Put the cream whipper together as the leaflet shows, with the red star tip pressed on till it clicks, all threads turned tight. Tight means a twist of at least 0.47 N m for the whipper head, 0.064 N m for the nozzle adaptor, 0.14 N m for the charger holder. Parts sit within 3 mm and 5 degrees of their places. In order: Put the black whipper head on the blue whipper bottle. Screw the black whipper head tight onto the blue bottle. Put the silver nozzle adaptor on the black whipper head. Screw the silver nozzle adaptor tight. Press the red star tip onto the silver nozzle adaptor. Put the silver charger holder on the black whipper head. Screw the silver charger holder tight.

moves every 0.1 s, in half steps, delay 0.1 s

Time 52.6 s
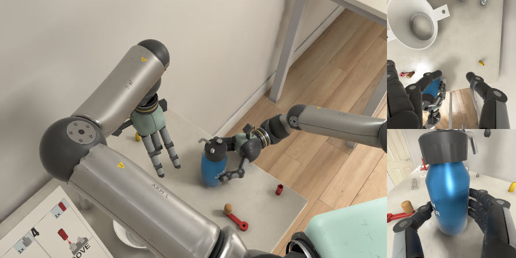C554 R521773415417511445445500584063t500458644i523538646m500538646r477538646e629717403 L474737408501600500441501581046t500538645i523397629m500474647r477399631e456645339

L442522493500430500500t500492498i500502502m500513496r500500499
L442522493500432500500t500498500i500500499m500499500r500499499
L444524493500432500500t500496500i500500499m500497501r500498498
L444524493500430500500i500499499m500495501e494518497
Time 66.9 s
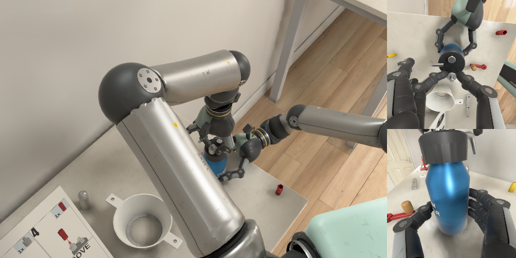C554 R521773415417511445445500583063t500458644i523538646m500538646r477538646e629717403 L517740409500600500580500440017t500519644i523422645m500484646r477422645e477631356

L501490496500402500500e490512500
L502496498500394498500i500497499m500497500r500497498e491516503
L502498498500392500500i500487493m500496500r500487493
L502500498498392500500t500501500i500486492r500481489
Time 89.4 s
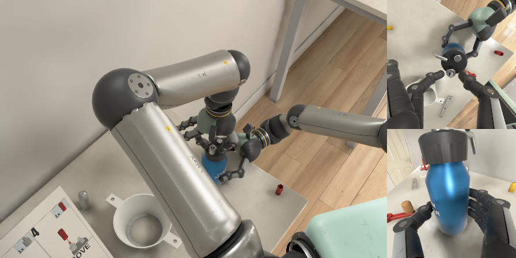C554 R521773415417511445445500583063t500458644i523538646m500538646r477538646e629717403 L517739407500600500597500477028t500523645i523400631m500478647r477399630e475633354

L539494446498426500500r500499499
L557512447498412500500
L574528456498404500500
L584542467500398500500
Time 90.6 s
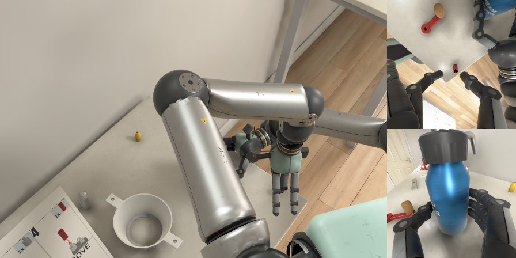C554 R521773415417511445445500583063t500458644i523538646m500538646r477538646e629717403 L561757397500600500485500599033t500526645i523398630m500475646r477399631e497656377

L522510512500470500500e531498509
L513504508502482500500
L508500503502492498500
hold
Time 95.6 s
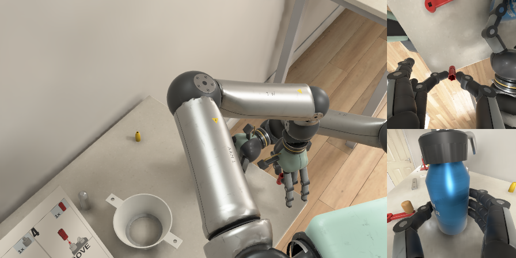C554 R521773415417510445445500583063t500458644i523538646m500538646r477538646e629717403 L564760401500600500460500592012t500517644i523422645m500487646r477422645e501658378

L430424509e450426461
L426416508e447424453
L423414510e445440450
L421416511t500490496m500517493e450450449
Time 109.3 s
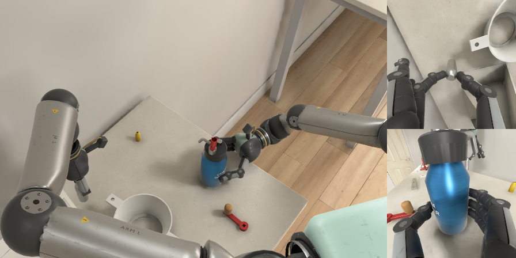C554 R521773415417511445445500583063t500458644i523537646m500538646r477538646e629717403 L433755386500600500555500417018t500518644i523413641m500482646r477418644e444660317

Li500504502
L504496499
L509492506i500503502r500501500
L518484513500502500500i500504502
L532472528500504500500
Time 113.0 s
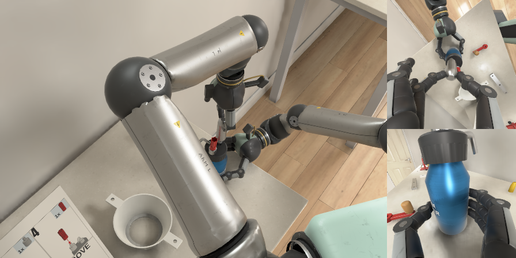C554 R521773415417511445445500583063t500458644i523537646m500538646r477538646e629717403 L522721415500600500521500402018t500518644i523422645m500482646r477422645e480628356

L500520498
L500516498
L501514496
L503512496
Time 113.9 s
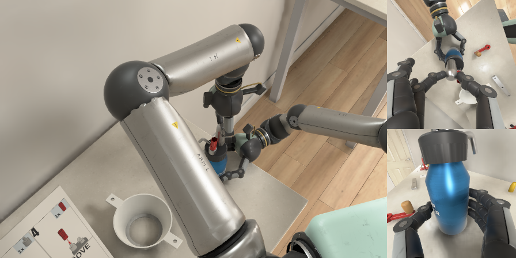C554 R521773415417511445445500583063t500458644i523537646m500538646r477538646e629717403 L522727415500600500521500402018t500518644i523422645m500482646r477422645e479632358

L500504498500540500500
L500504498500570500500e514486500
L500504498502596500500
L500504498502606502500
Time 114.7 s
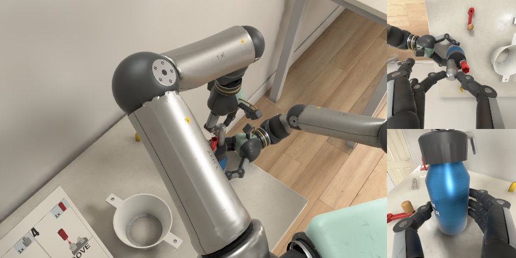C554 R521773415417511445445500583063t500458644i523538646m500538646r477538646e629717403 L522727415500600500417500445018t500519644i523422645m500483646r477422645e484624356

L502504498502610500500e501508506
L502504498500612500500
L502502498500612500500e507500505
L502502498502612500500e501508506
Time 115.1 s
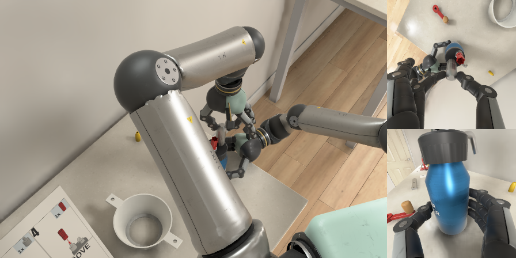C554 R521773415417511445445500583063t500458644i523537646m500538646r477538646e629717403 L522727415500600500403500523018t500519644i523422645m500483646r477422645e484624356

L502502498502612500500
L503502496500612500500e503506507
L503502496500612502500
L503502496502610500500e501508506
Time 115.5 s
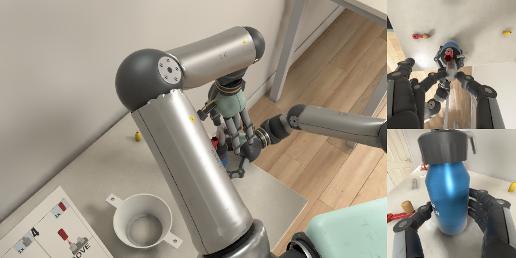C554 R522773415417511445445500583063t500458644i523537646m500538646r477538646e629717403 L522727415500600500443500582018t500519644i523422645m500483646r477422645e484624356

L503502496502612500500
L501502496500612500500e501506506
L503502494500612500500
L503502496502612500500e499508506
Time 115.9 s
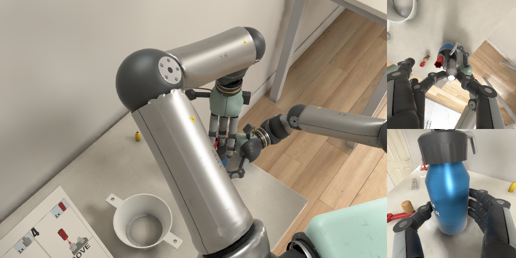C554 R521773415417511445445500584063t500457644i523537646m500538646r477538646e629717403 L522727415500600500521500598018t500519644i523422645m500483646r477422645e484624356

L503502494502612500500
L501502494500612500500e499508506
L501502494500612500500
L501502496500610500500e501504504
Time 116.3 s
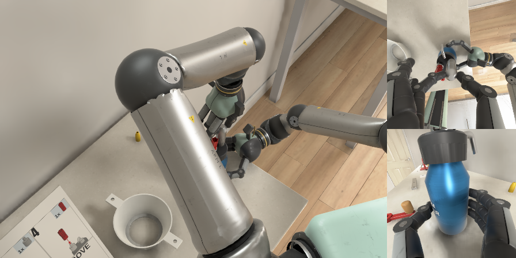C554 R521773415417511445445500583063t500457644i523537646m500538646r477538646e629717403 L522727415500600500586500551018t500519644i523422645m500483646r477422645e484624356

L501502494502612500500e501504504
L501502496502610500500
L501502496500604500500t500489496m500518494
L501502494500580500500t500496499m500506498
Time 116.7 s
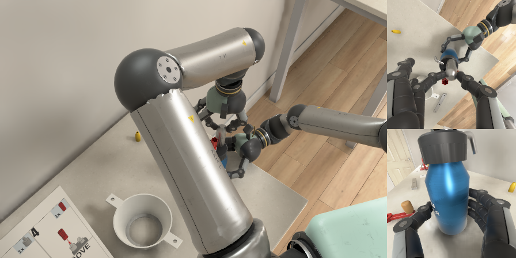C554 R521773415417511445445500584063t500457644i523537646m500538646r477538646e629717403 L522727415500600501596500473018t500519644i523422645m500482646r477422645e484623356

L501500494500550500500t500501500m500500501
L501498496500518500500m500500499
L500494498500488500500t500501500m500500499
L500490498500452500500t500501500m500500499
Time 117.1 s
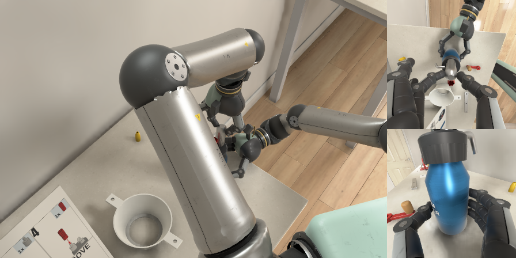C554 R521773415417511445445500584063t500457644i523537646m500538646r477538646e629717403 L522727415500600500578500437022t500520645i523422645m500480647r477422645e486621355

L502490498500422500500t500503500m500498500
L502494498498402500500t500505500i500492496m500496500r500492496
L500498498498396500500t500505500i500484491r500486492
L500498500500392500500i500483490r500485491e490522509
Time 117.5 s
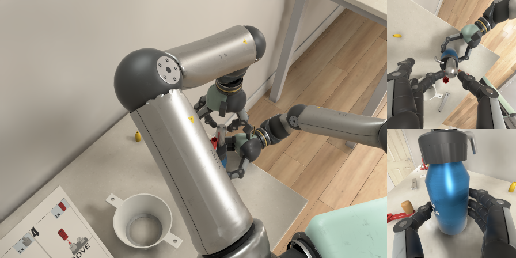C554 R521773415417511445445500584063t500457644i523537646m500538646r477538646e629717403 L522726415500600500599500485026t500522645i523421644m500478646r477421645e484624356

L500498498500388500500i500485490r500487491
L502498498500390500500i500490492m500499501r500488491
L502500498498390500500t500501500i500493494r500491493
L500498498498390500500r500494495e494520509
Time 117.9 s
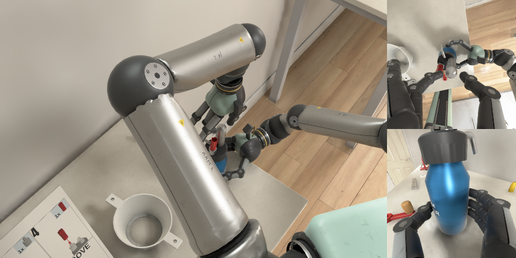C554 R521773415417511445445500583063t500457644i523537646m500538646r477538646e629717403 L522726415500600500579500562032t500525645i523402633m500476646r477404634e481628357

L500498498500392500500
L502498498500390500500e501504504
L501500496498390500500r500499499
L503498496500392500500e501506504
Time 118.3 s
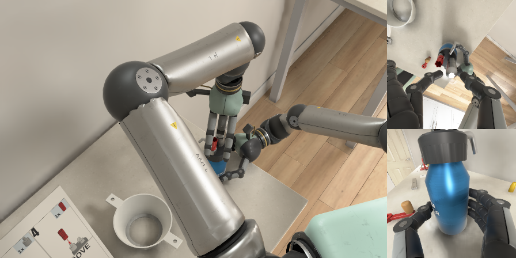C554 R521773415417511445445500583063t500457644i523537646m500538646r477538646e629717403 L522726415500600500507500600033t500526645i523398630m500475647r477398630e479631357

L500500498500390500500e506498503
L500498500500392500500
L500498498498390500500e506498503
L501500496498390500500i500499500
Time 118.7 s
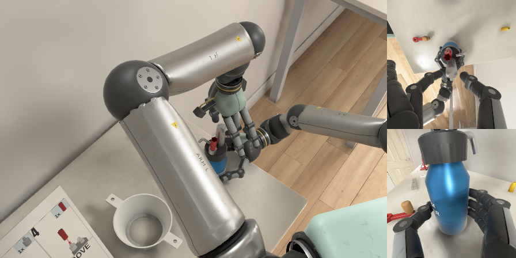C554 R521773415417511445445500583063t500457644i523537646m500538646r477538646e629717403 L522726415500600500433500574033t500526645i523398629m500475647r477398629e479632358

L502496498500390500500e501504504
L503500496500392500500e504498503
L502498498500390500500
L501498496500390500500e504500503
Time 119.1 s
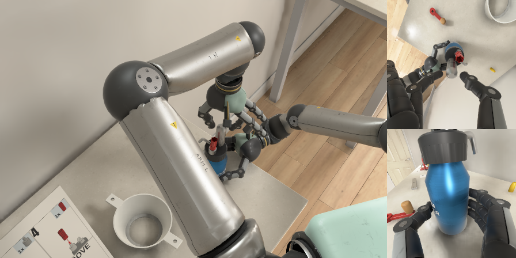C554 R521773415417511445445500583063t500457644i523537646m500538646r477538646e629717403 L522726415500600500400500490033t500526645i523397629m500475647r477398629e479632358

L500498498500390500500e504498501
L502498498500390498500e502504502
L501500496498390498500e502502502
L500498498498392500500
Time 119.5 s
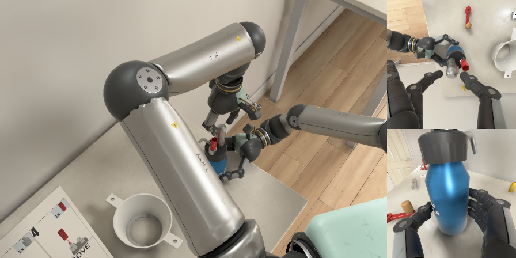C554 R521773415417511445445500583063t500457644i523537646m500538646r477538646e629717403 L522726415500600500432500426033t500526645i523397629m500475647r477398629e479632357

L500498498500394500500e497516508
L502506498500402500500e501506504
L500510498500418500500t500498500m500502500e505500505
L502508498500452500500t500495500m500506500e503506507
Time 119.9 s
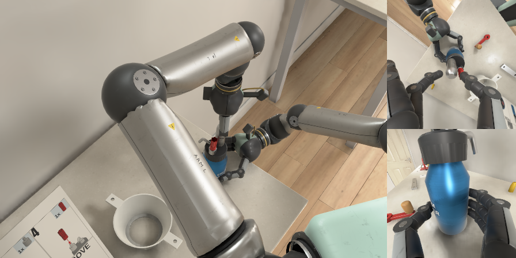C554 R521773415417511445445500583063t500457644i523537646m500538646r477538646e629717403 L522726415500600500504500400033t500526645i523397629m500475647r477398629e479633358

L502506498500480500500e501508506
L500504498500494500500t500495500m500506500
Lt500495500m500506500
Lt500499500m500502499
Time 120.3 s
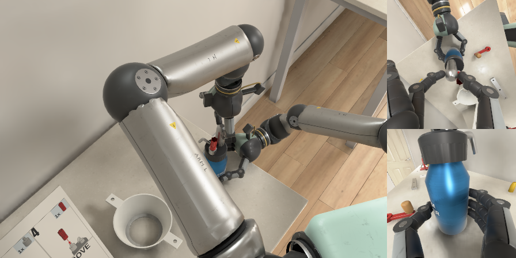C554 R521773415417511445445500583063t500457644i523537646m500538646r477538646e629717403 L522728415500600500527500404024t500522645i523397629m500480647r477398629e479634358

Lt500494498i500502501m500510496r500502502
Lt500488496i500505504m500519492r500504504
Lt500484494i500506505m500524489r500506505
Li500506505r500506505
Lt500484494i500506505m500524490r500506505
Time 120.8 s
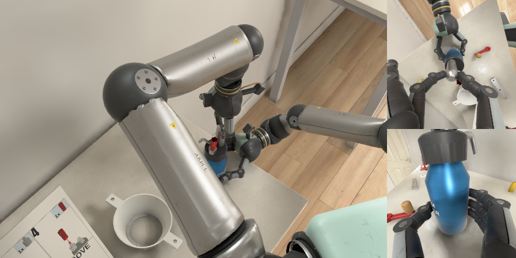C554 R521773415417511445445500583063t500457644i523537646m500538646r477538646e629717403 L522728415500600500527500404020t500520645i523402633m500483646r477402633e479634358

L503498496500502500500i500507505r500506505
L503498496500518500500i500507504r500507505
L502498498500540500500i500507504r500506504
L502498498502568500500i500507504
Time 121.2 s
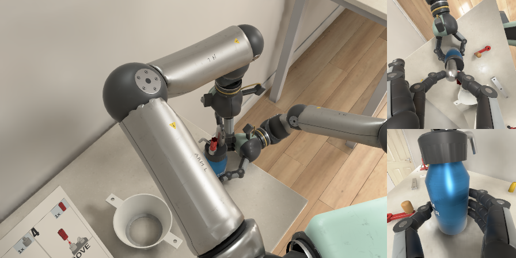C554 R521773415417511445445500583063t500457644i523537646m500538646r477538646e629717403 L522728415500600500517500401019t500520645i523411639m500482646r477409639e479633358

L502498498502592500500i500507504r500504502e514480498
L503498496500606500500i500507504r500504502
L503498496500610500500i500506503r500505503
L502498498502610500500i500505502r500505503e518480499
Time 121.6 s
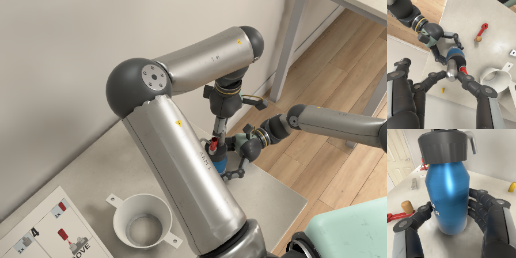C554 R521773415417511445445500584063t500457644i523537646m500538646r477538646e629717403 L522728415500600500450500413019t500520645i523418643m500483646r477415642e481629357

L502498498502610500500
L503498496502610500500
L502498498500608500500e510494504
L500498498500610502500
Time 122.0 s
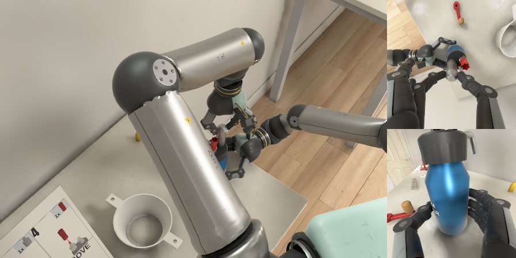C554 R521773415417511445445500584063t500457644i523537646m500538646r477538646e629717403 L522728415500600500403500477019t500520645i523423645m500483646r477418644e484625356

L500498498502610500500e503502505
L503498496502610500500
L501498496502610500500e499508504
L503498496500612500500
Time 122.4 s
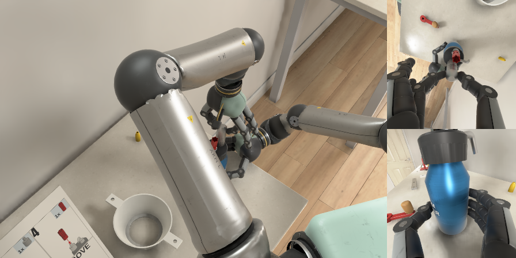C554 R521773415417511445445500584063t500457644i523537646m500538646r477538646e629717403 L522728415500600500412500547019t500520645i523423645m500483646r477419644e484624356

L500498498500608500500e501506506
L500498498502608500500
L501498496502610500500e501504504
L503498496502612500500
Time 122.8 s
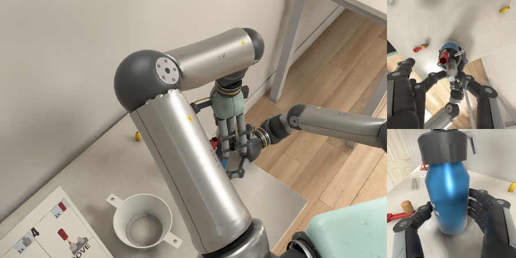C554 R521773415417511445445500584063t500457644i523537646m500538646r477538646e629717403 L522728415500600500485500599019t500520645i523423645m500483647r477419644e484625356

L502498498502608500500e503504505
L500498498502608502500e501504504
L500498498502610500500e499506504
L500498498500612500500e501504504
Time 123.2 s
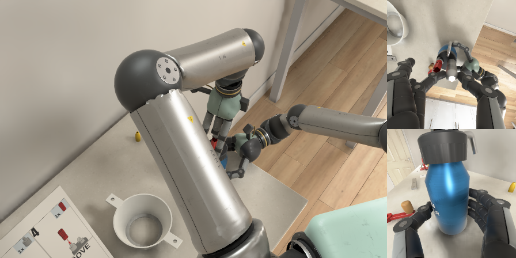C554 R521773415417511445445500584063t500457644i523537646m500538646r477538646e629717403 L522728415500600500554500584019t500520645i523423645m500483646r477419644e484625356

L502498498500612500500e501506504
L502498498502610500500e501504504
L502498498502608500500
L500498498502608500500e504500503
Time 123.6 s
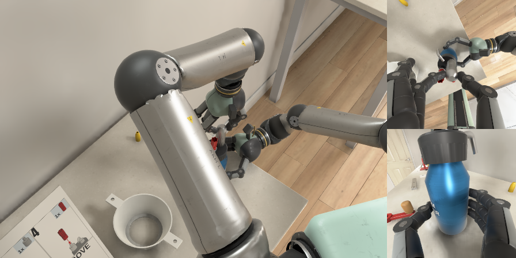C554 R521773415417511445445500584063t500457644i523537646m500538646r477538646e629717403 L522728415500600500599500517019t500520645i523423645m500483646r477419644e484625356

L502498498500604500500t500488496m500518493
L502498498500584500500t500496499m500506498
Rt500535491i500482497m500482497 L502496498500558500500t500501500m500499500
L503494496
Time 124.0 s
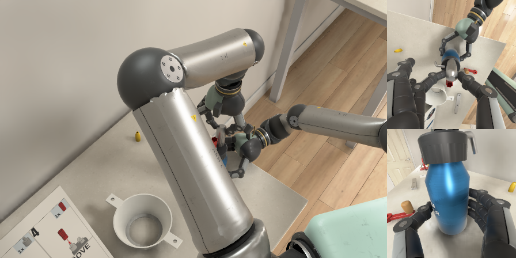C554 R521773415417511445445500584063t500457644i523537646m500538646r477538646e629717403 L522728415500600500584500446020t500520645i523423645m500482647r477419644e486623356

L501490496500496500500t500501500
L501486496500460500500t500501500m500500499
L500484498500428500500t500503500m500498500
L500490498500406500500t500505500i500492496m500495500r500493496
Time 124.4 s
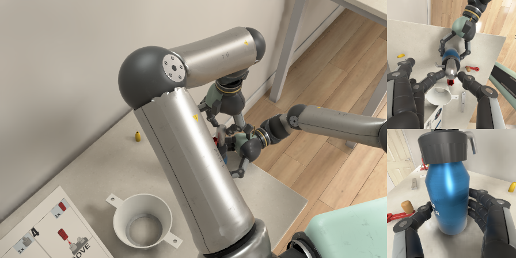C554 R521773415417511445445500583063t500457644i523537646m500538646r477538646e629717403 L522727415500600500585500447023t500521645i523423645m500480647r477419644e485622355

L500496498500396500500i500486492r500488493
L500500498500390500500i500486492r500485490
L502500498500390500500i500487492r500487490
L503498496500390500500i500490494
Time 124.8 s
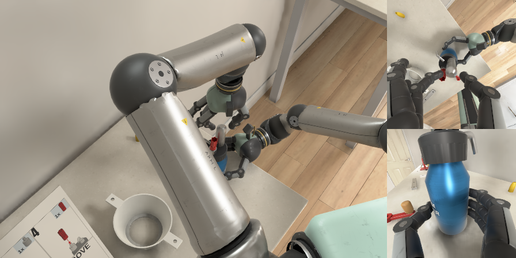C554 R521773415417511445445500583063t500457644i523537646m500538646r477538646e629717403 L522726415500600500598500519032t500526645i523411639m500476647r477408638e482627356

L501498496500390500500i500492494r500493494e493518507
L500498498498390500500i500494495
L502498498498390500500r500494495e501510506
L500500498500392500500r500495495e503502505
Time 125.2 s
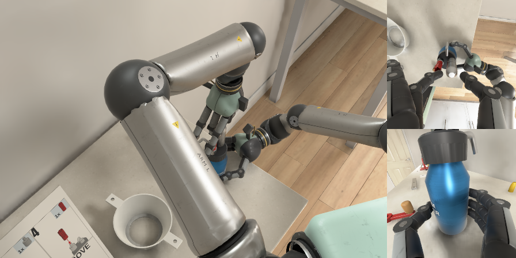C554 R521773415417511445445500584063t500457644i523537646m500538646r477538646e629717403 L522726415500600500543500590033t500526645i523402633m500475647r477402633e479632358

L502498498500392500500e502502502
L501498496500390500500i500496496r500497497e504500503
L500500498500390500500r500498498
L502498498500392500500e503502505
